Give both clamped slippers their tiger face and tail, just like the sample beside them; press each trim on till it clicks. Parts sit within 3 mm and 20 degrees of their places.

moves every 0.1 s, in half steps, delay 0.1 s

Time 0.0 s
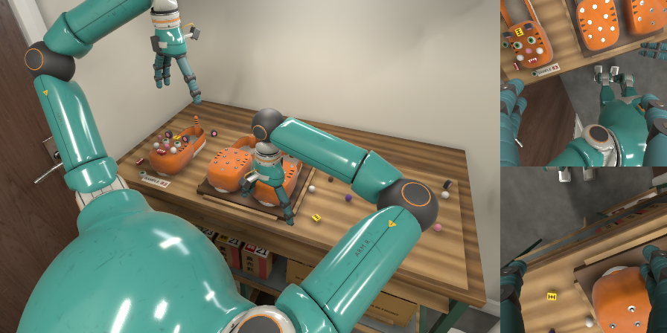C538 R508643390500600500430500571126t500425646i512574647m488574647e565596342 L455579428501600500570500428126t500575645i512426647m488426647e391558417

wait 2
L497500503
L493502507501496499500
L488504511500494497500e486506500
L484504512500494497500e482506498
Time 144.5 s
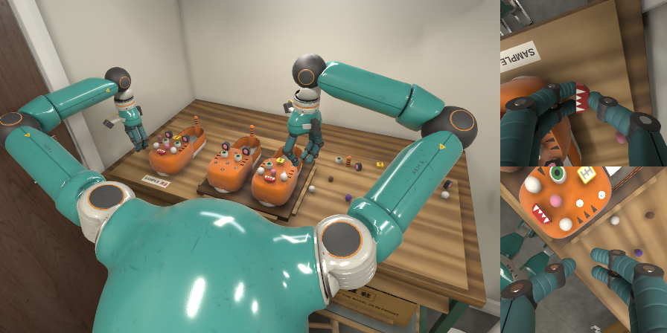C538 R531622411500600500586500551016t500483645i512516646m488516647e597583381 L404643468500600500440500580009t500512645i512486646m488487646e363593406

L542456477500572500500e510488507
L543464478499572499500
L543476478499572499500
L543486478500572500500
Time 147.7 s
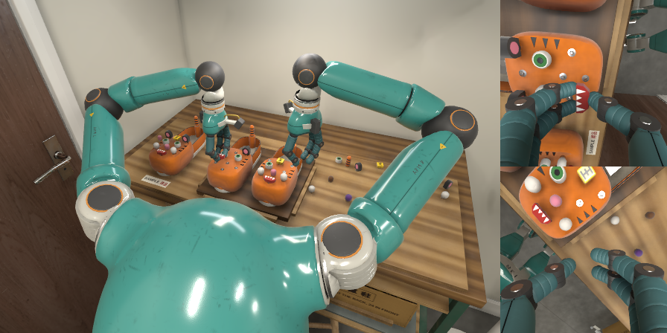C538 R531622411500600500586500551016t500483645i512516646m488516647e597583381 L476631430500600500459500409009t500512645i512486646m488487646e403593435

hold
L504510493500504500500
L509520489500506500500
L509526492
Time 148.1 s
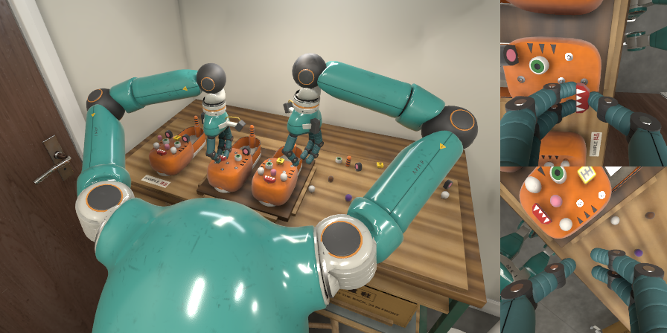C538 R531622411500600500586500551016t500483645i512516646m488516647e597583381 L477633429500600500457500410009t500512645i512486646m488487646e404594435

L503528497
L500524500
L500516500
L499514499
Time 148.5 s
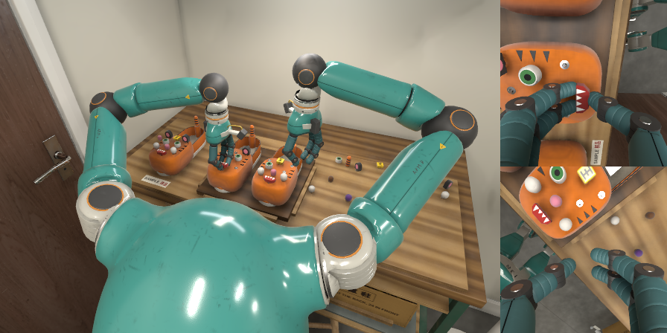C538 R531622411500600500586500551016t500483645i512516646m488516647e597583381 L477638429500600500457500410009t500512645i512486646m488487646e404596436

L499516499
L500520500
L500526500
L500526500t500475486m500520492
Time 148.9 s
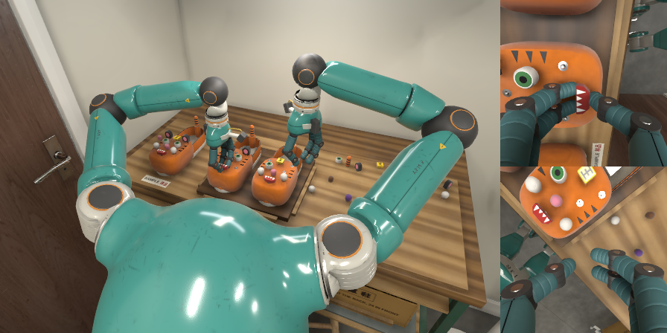C538 R531622411500600500586500551016t500483645i512516646m488516647e597583381 L477640429500600501457501410008t500512645i512486646m488487646e404597436

L500522500
L500506500
L500492500
L500492500
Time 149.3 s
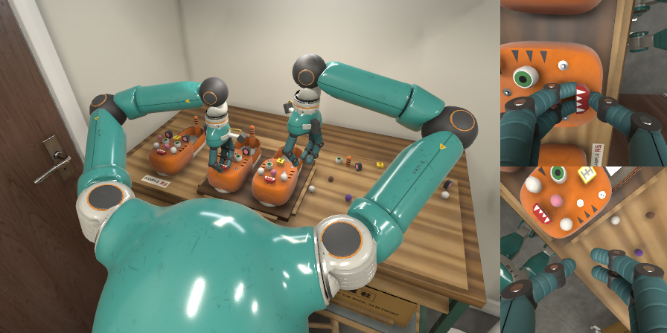C538 R531622411500600500586500551016t500483645i512516646m488516647e597583381 L477640429500600500457500410009t500512645i512486646m488487646e404597436

L500494500
L500494500
hold
Lt500480490i500515494m500516493
L500498500t500493497i500505498m500505498
L500500500t500501500i500499500m500499500
Lt500502500i500498500m500498500
Lt500503500i500497500m500497500
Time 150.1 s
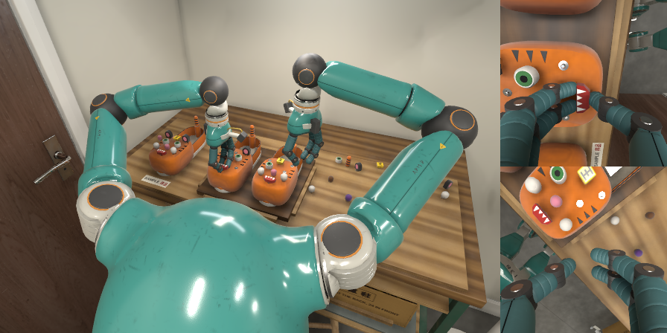C538 R531622411500600500586500551016t500483645i512516646m488516647e597583381 L477639429500600500457500410012t500514645i512485646m488486647e404597436

hold
hold
L500488500t500501500i500501500m500499500
L497476503500498500500t500501500i500501500
L480472522500486500500t500501500
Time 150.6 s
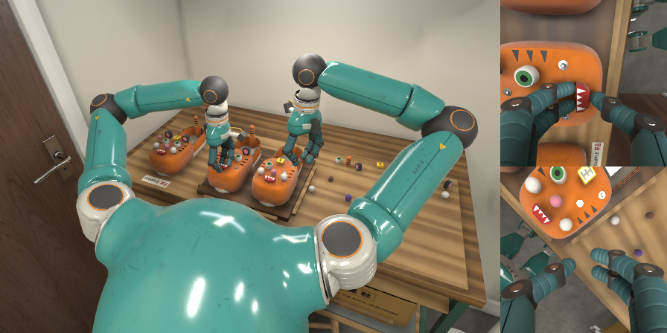C538 R531622411500600500586500551016t500483645i512516646m488516647e597583381 L477638429500600500457500410017t500517645i512483646m488483647e404596436

L461478546500470500500t500501500i500500501e459486484
L443488565500458500500t500501500
L433496575500452500500i500499500
L430502578500448500500
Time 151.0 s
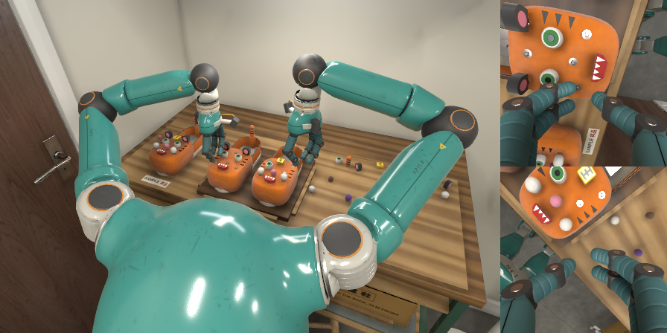C538 R531622411500600500586500551016t500483645i512516646m488516647e597583381 L467634439500600500480500402018t500518645i512483647m488483647e394595431

L429502579501448501500
L430500581501448501500
L432500579500448500500
L432500579501450501500e476494484
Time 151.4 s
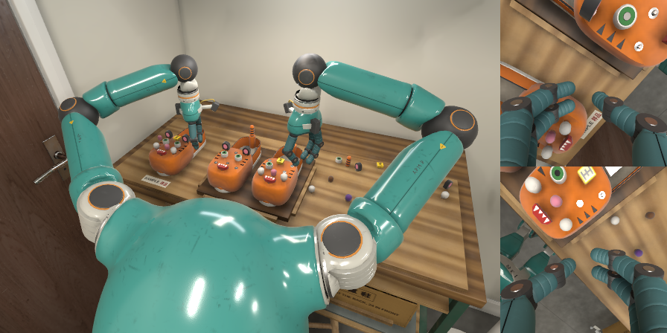C538 R531622411500600500586500551016t500483645i512516646m488516647e597583381 L452634457500600499520499402018t500518645i512483646m488483647e385596427

L430500578501450501500e483494488
L430500578501448501500
L429500579501448501500
L430504581501448501500
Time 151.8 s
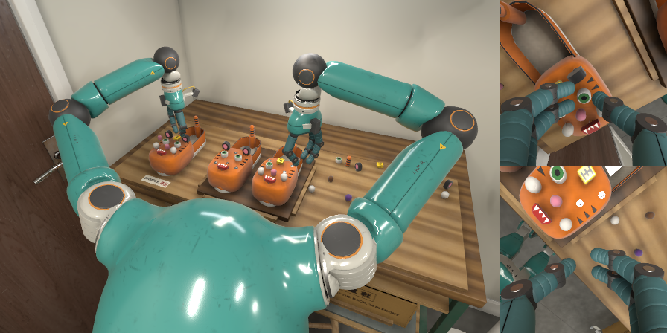C538 R531622411500600500586500551016t500483645i512516646m488516647e597583381 L436634474500600499556499417018t500518645i512482646m488483647e383596426

L433508578503448500500
L436526575501452501500
L438542571501454501500
L442556567501456501500
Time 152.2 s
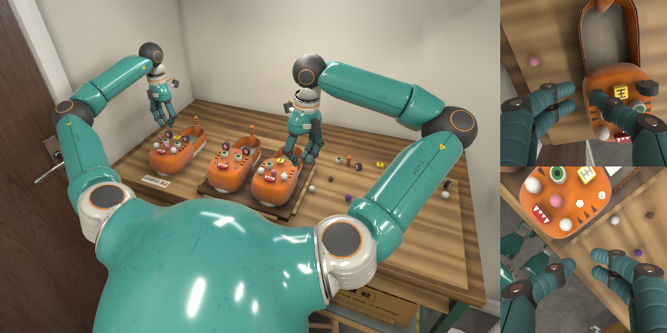C538 R531622411500600500586500551016t500483645i512516646m488516647e597583381 L421638490500600499583499444018t500518645i512482646m488483647e386599428

L446558562503460500500
L456552553501466501500
L467538540501474501500
L483522522501486501500
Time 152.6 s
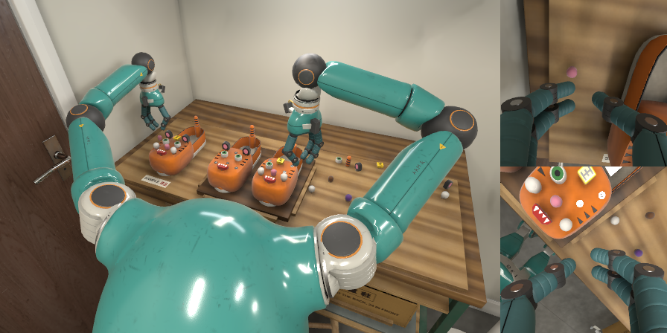C538 R531622411500600500586500551016t500483645i512516646m488516647e597583381 L410649503500600499595499470018t500518645i512482646m488483647e391604432

hold
L500500500
hold
L500504500
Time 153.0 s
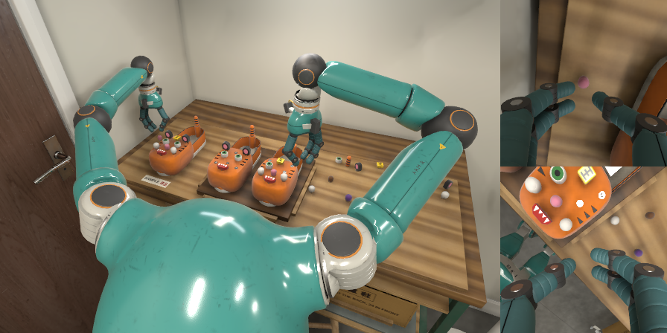C538 R531622411500600500586500551016t500483645i512516646m488516647e597583381 L409651504500600500596500473018t500518645i512482646m488483647e392604433

L504520502
L506538503
L506542503
L503536500t500496500i500503500m500504500
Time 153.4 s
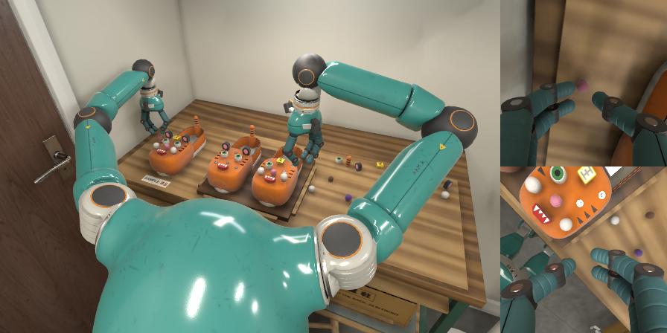C538 R531622411500600500586500551016t500483645i512516646m488516647e597583381 L409656505500600500596500473018t500518645i512482646m488483647e391607433

L501522499i500504500m500505500
L499512499t500496500m500505500
Lt500496500i500504500m500505500
Lt500496500i500504500m500505500
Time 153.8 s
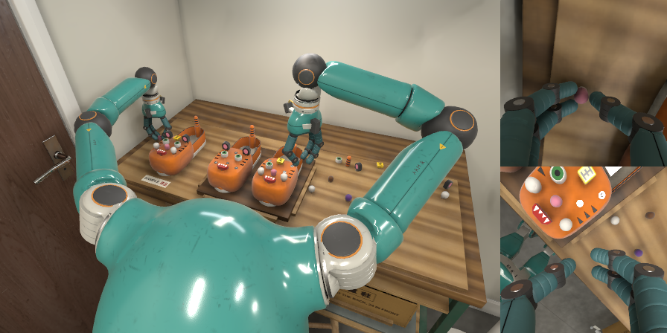C538 R531622411500600500586500551016t500483645i512516646m488516647e597583381 L410661505500600500596500473011t500514645i512486646m488487647e391608433

Lt500501500i500504500m500505500
Lt500497498i500502499m500503498
Lt500490495i500506497m500506496
Lt500483493i500509496m500509495
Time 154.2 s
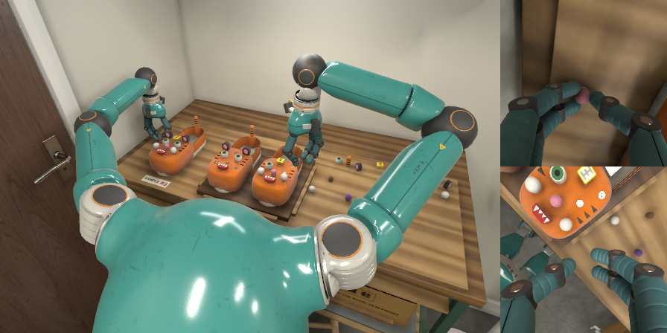C538 R531622411500600500586500551016t500483645i512516646m488516647e597583381 L410661505500600500596500473009t500514645i512488646m488490647e391608433

L501496499t500484493i500510496m500510496
L507474493500504500500t500486494
L517448483500508500500i500511495m500511495
L536432465500514500500
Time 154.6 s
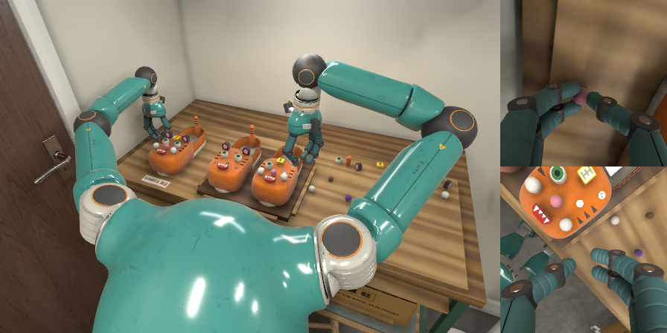C538 R531622411500600500586500551016t500483645i512516646m488516647e597583381 L411657504500600500596500471005t500511644i512488646m488490646e390606432

L551428449500518500500
L558428442500522500500
L559432440499524499500e489466488
L562440438499524499500e495468489
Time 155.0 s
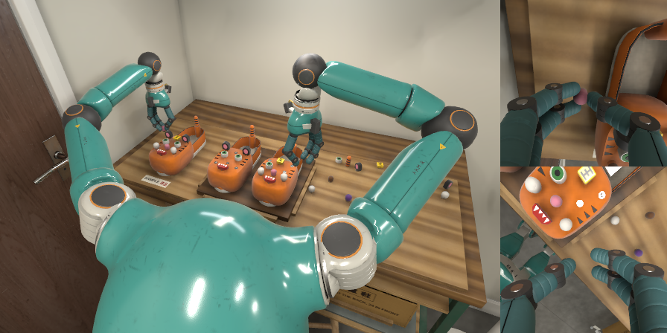C538 R531622411500600500586500551016t500483645i512516646m488516647e597583381 L422641493500600501591501457005t500511644i512488646m488490646e386599429

L567448434499526499500
L571470427497528500500
L575484425499530499500
L577496424499530499500
